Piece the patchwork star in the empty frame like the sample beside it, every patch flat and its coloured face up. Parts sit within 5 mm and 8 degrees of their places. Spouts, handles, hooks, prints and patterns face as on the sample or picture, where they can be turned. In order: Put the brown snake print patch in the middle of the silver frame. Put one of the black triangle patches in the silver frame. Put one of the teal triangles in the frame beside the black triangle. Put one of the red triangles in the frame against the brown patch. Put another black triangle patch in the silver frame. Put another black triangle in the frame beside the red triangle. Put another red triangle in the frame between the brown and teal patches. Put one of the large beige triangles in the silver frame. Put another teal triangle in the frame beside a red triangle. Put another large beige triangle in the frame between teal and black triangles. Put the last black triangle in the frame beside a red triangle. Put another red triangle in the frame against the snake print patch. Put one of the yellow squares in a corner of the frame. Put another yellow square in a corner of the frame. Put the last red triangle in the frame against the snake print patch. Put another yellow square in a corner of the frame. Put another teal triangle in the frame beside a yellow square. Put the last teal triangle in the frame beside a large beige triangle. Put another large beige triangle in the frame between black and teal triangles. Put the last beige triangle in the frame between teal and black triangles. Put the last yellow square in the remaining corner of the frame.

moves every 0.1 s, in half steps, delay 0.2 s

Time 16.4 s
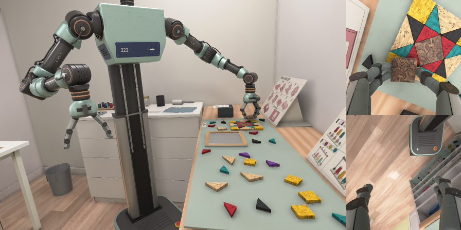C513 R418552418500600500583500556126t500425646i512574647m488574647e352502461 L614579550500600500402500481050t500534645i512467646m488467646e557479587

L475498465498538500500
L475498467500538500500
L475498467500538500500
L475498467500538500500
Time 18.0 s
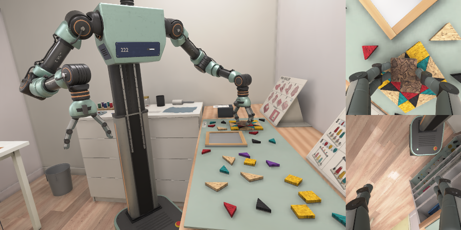C513 R418552418500600500583500556126t500425646i512574647m488574647e352502461 L593579523500600500441500581050t500534645i512467646m488467646e549493583

L471498471500538500500
L473498471500538500500
L471498471500538500500
L471498471500538500500
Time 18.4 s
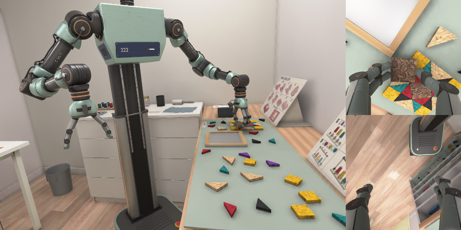C513 R418552418500600500583500556126t500425646i512574647m488574647e352502461 L588579516500600500466500594050t500534645i512467646m488467646e545498580

L470498473500538500500
L471498471500540500500
L470498473500538500500
L469498471500538500500
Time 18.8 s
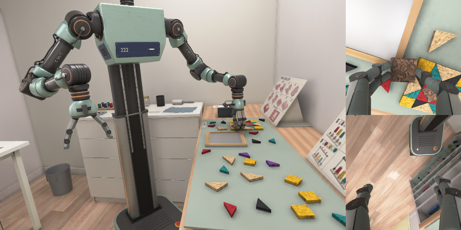C513 R418552418500600500583500556126t500425646i512574647m488574647e352502461 L582579510500600500494500600050t500534645i512467646m488467646e541504577

L469498471500538500500
L470498473500540500500
L470498475500538500500
L468500475500538500500
